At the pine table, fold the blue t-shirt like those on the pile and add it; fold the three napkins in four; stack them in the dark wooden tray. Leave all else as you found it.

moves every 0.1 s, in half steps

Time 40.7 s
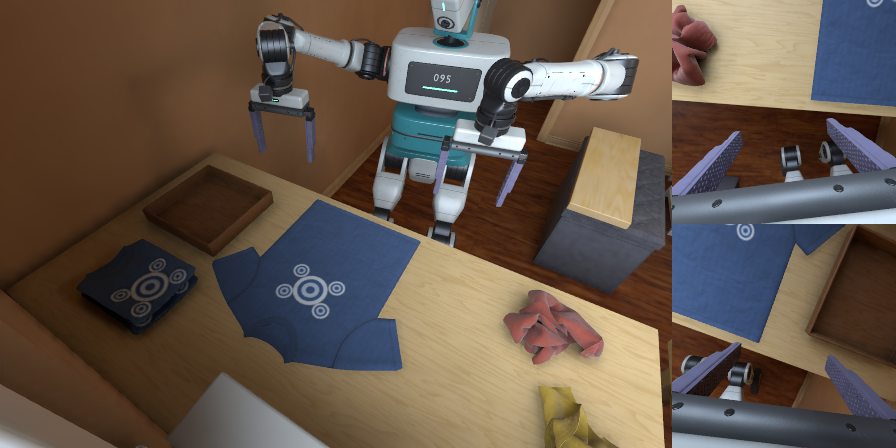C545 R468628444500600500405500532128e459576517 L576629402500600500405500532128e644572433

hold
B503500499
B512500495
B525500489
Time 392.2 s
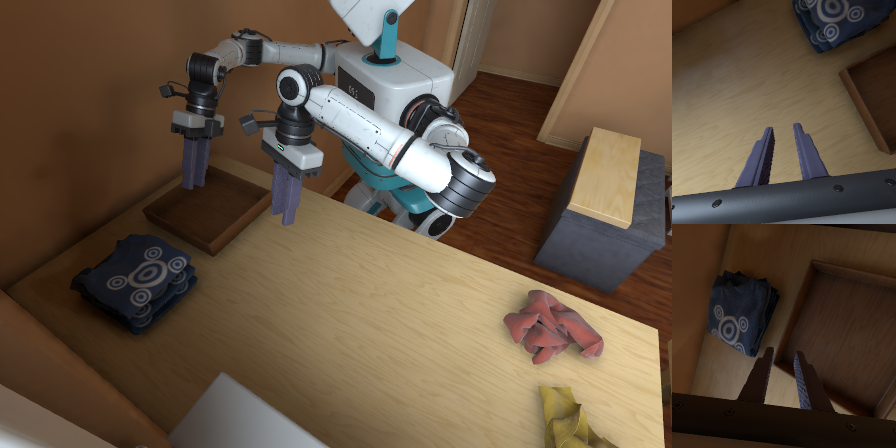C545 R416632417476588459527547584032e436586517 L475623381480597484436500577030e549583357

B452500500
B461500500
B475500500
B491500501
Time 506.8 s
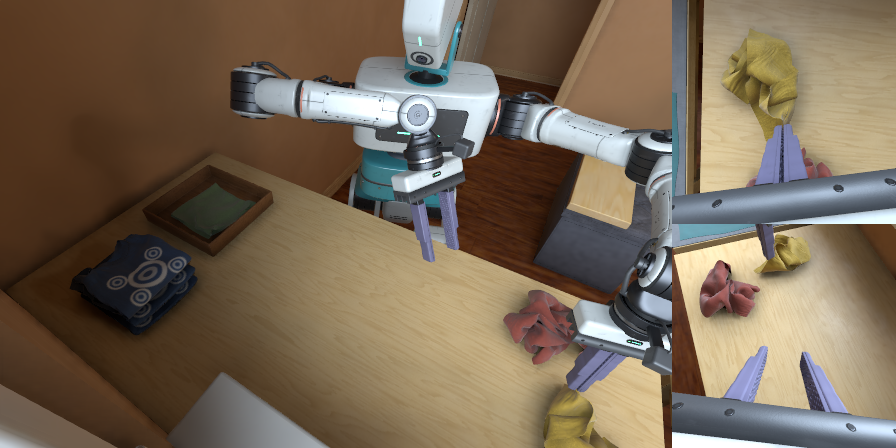C545 R552628359525587457413500450050e463569407 L602650306496599487405500531002e644586378

L480448491488496505500
L485458494492496502500
L488470496495496502500
L490480497495498502500
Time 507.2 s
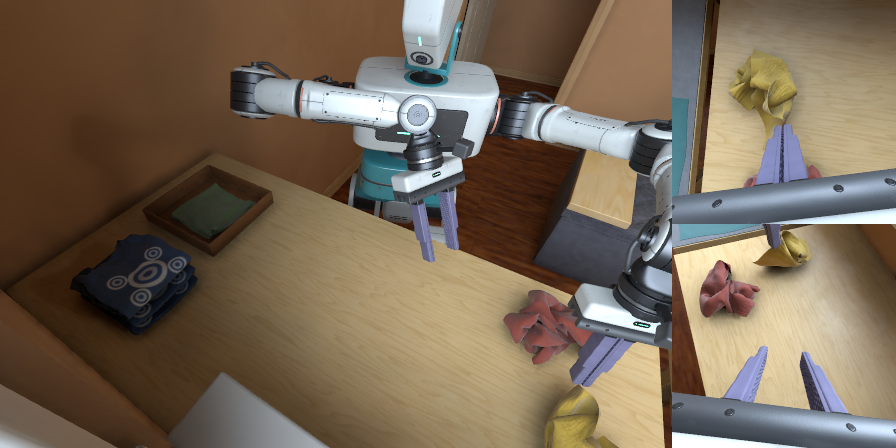C545 R552628359525587457413500450050e463569407 L599641304494598481404500528002e644582379

L495490497
hold
hold
hold
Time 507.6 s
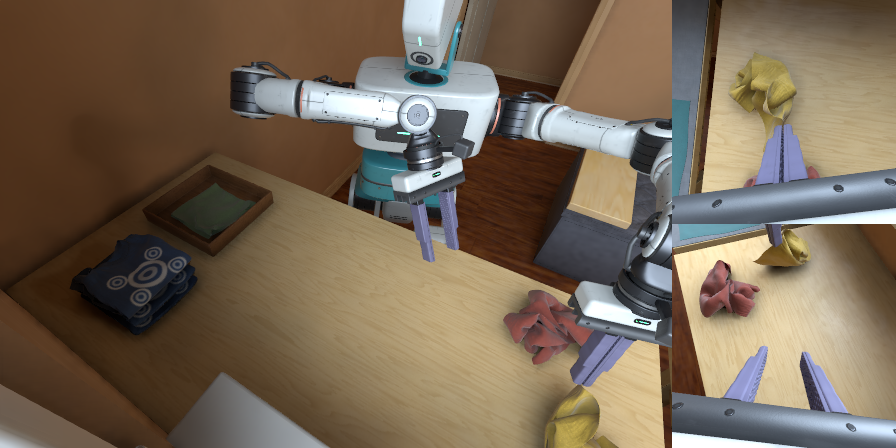C545 R552628359525587457413500450050e463569407 L599640304494598480404500528002e645581380

hold
hold
hold
hold
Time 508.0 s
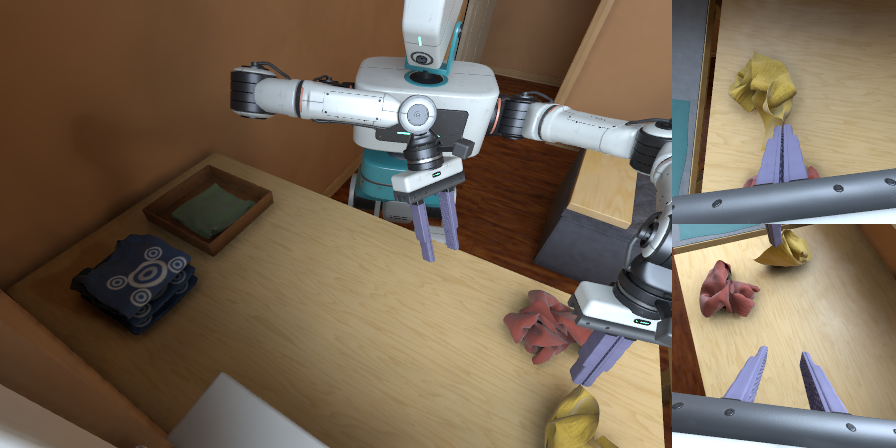C545 R552628359525587457413500450050e463569407 L599640304494598480404500528002e645581380

hold
hold
hold
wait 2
R493500501 L495486497497500501500
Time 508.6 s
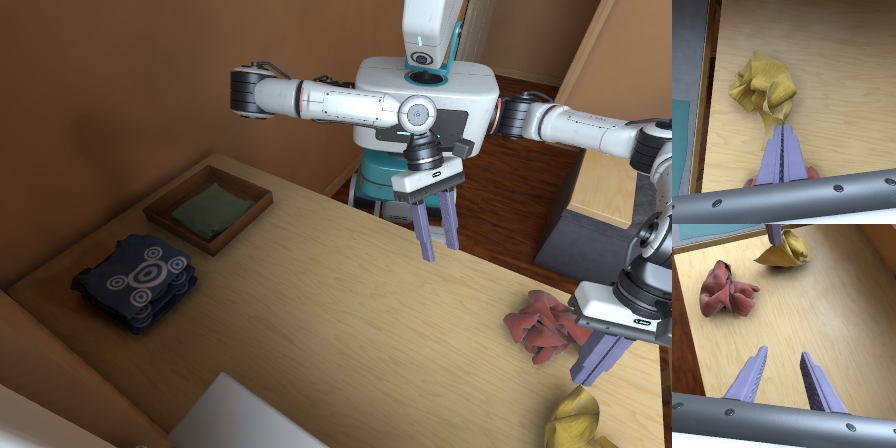C545 R552628359525587457413500450050e463569407 L599641304494598480404500528002e645581380

R485498503498500499500 L488468493495500502500
R473496508496498498500 L476444490489500503500e490470506
R465496511495498497500 L466426487486500504500
R463494510495498497500 L462418491484500505500
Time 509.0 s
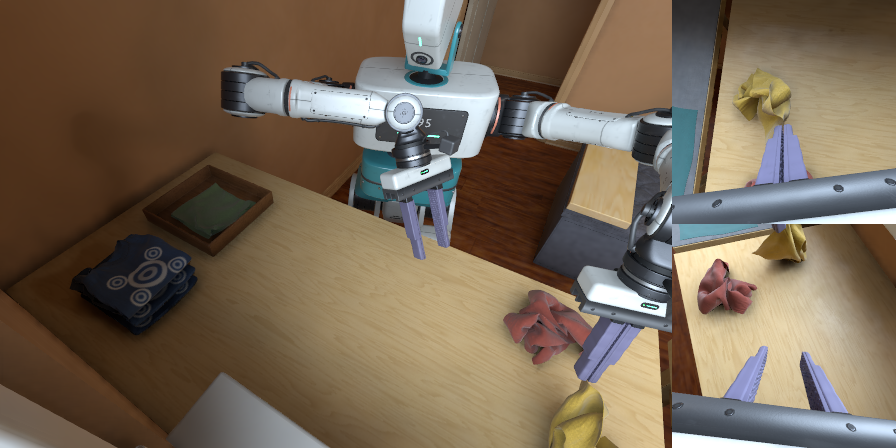C545 R548627360526585455414500450050e456570410 L595631302492596474404500528002e642576381

R461494509495498497500 L463418494484500505500
R461494509495498497500 L463418501484500505500
R462494507495496497500 L464418508484500505500
R463494505495496497500 L467418514483500507500
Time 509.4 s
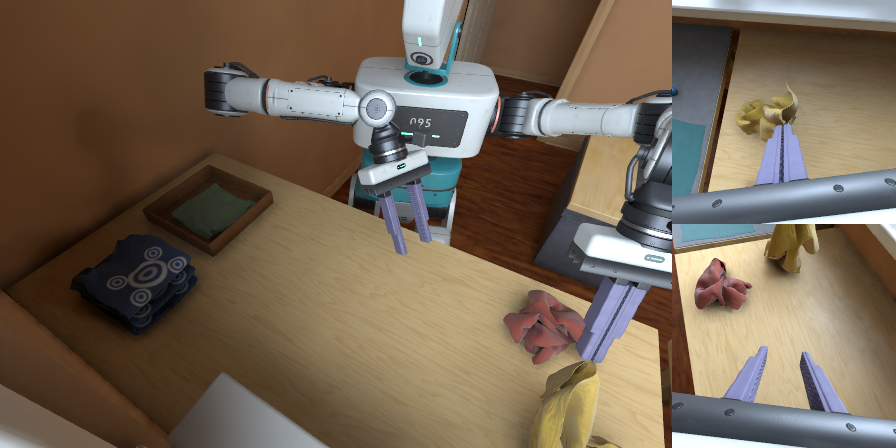C545 R538626362530582452415500448050e446573417 L585611302489591461404500528002e641569383

R463492505493496496500 L467418519483500507500
R465492506493496496500 L467420523481500506500
R473494504495498497500 L474442520486500504500
R488498501 L489474508495500502500
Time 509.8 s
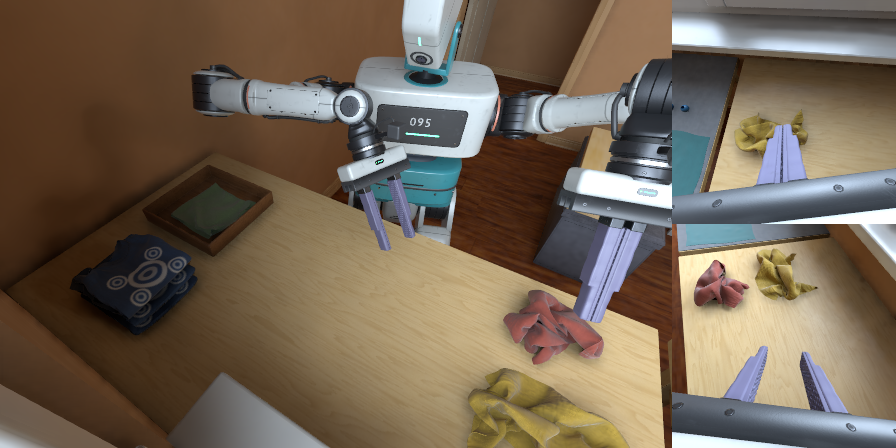C545 R531624363534579448416500446050e438577424 L579594306485585449404500528000e642563387

hold
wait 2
L500500500
hold
L500500500500500500506
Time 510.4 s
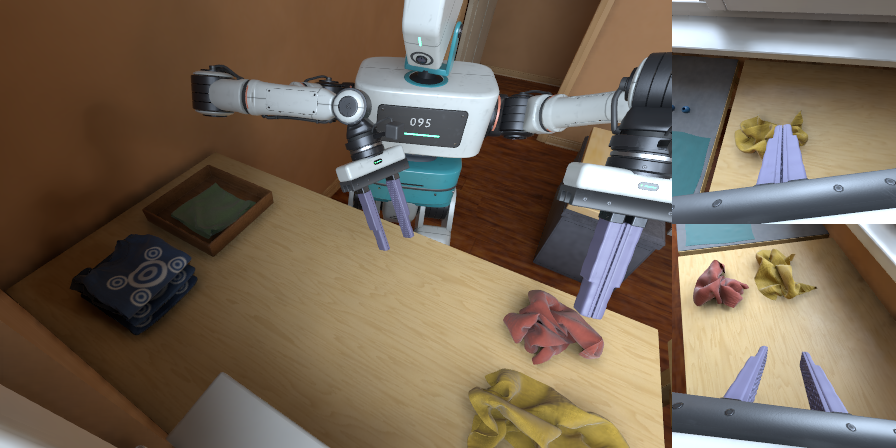C545 R531624363533579448416500446050e438577424 L579594306485585449404500528000e641563387

R499500493498500499500 L498506504503496499500
R497502480 L499516506504490500511
R495506463496500498500 L498530512509484500500
R497508451495502497500 L496542516513476498520
